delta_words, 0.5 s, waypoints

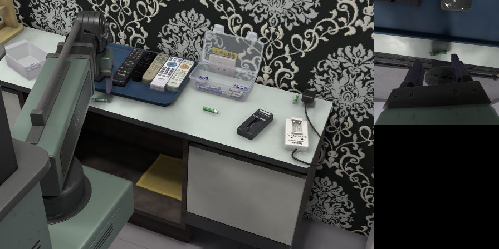R -225 814 1225, 0 100 0, 100 0 -5, 60. Camera 869, 2 61 79, 100 -3 0

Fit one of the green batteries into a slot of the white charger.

R right 2 away 4 tipaway 0
